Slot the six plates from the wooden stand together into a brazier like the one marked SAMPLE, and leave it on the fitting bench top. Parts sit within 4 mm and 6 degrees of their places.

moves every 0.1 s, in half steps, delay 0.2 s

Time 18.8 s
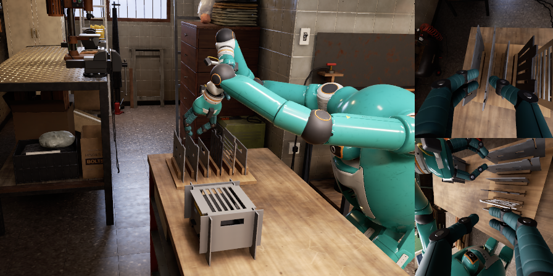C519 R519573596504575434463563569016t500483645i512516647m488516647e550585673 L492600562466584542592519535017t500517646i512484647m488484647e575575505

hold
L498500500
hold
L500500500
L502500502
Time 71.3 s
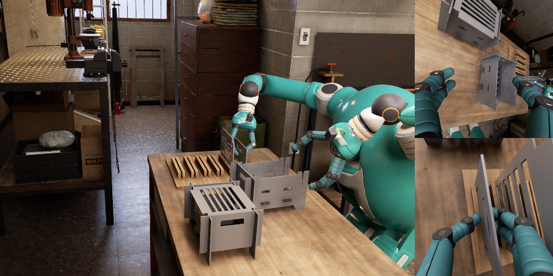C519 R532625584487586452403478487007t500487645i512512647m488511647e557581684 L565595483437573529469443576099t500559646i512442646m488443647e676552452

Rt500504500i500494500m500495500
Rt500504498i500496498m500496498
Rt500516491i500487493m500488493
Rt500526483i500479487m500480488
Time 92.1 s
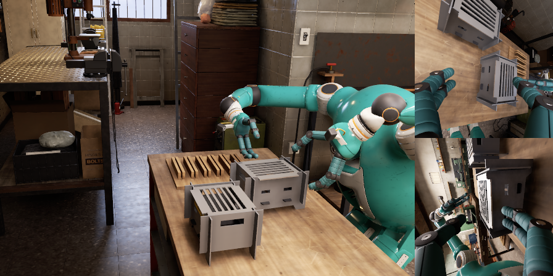C519 R539602549530530409493595529065t500459646i512540647m488542646e549590671 L565595483437573529469443576099t500559646i512442646m488443647e676551453

R502448546534500512500e515416507
R502448546532500511500
R500450543531500509500
R499462533525500508500
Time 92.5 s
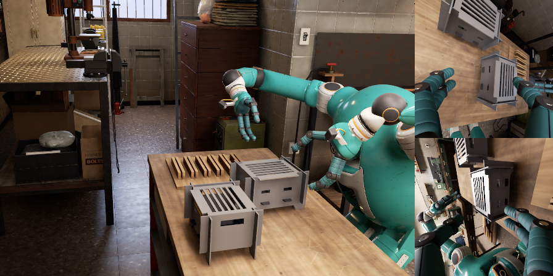C519 R539592560526553420486585551069t500456646i512543647m488543646e552571675 L565595483437573529469443576099t500559646i512442646m488443647e676551453

R499474520517500506500
R502488511
R501494504
hold
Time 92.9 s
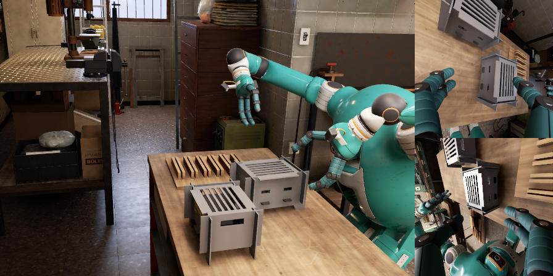C519 R539584567522568431481573566069t500456646i512543647m488543646e554562675 L565595483437573529469443576099t500559646i512442646m488443647e676551453

hold
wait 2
R500502500
hold
R500502498
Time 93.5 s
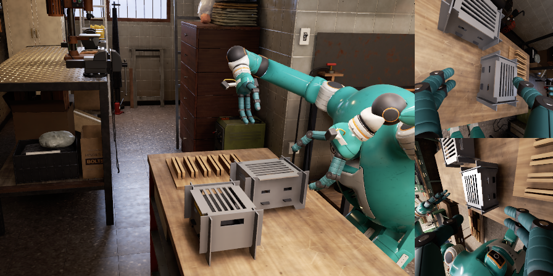C519 R539583568522569431481572566069t500456646i512543647m488543646e555561675 L565595483437573529469443576099t500559646i512442646m488443647e676551453

R500502498502500500500
hold
hold
hold
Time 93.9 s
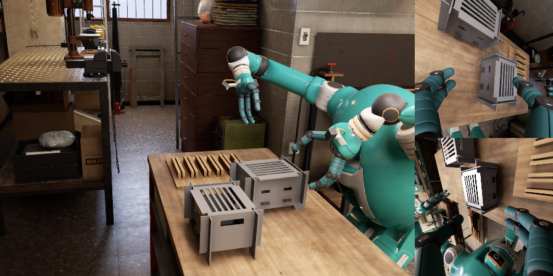C519 R539584568522569431481572567069t500456646i512543647m488543646e554561675 L565595483437573529469443576099t500559646i512442646m488443647e676551453

hold
hold
hold
hold
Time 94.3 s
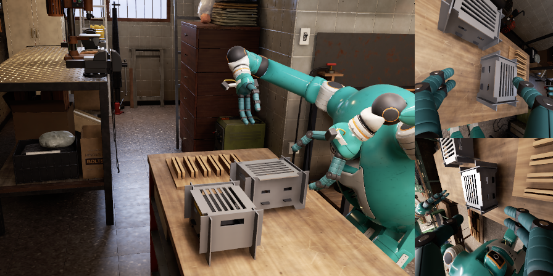C519 R539584568522570432481572567069t500456646i512543647m488543646e554561674 L565595483437573529469443576099t500559646i512442646m488443647e676551453

hold
hold
hold
hold
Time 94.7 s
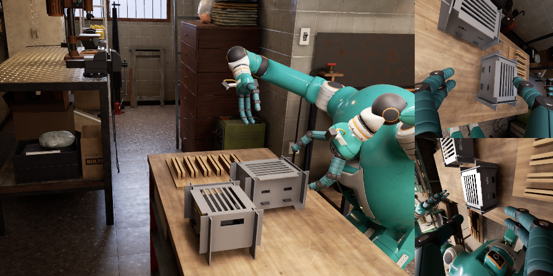C519 R539584568522570432481572567069t500456646i512543647m488543646e554561674 L565595483437573529469443576099t500559646i512442646m488443647e676551453

done
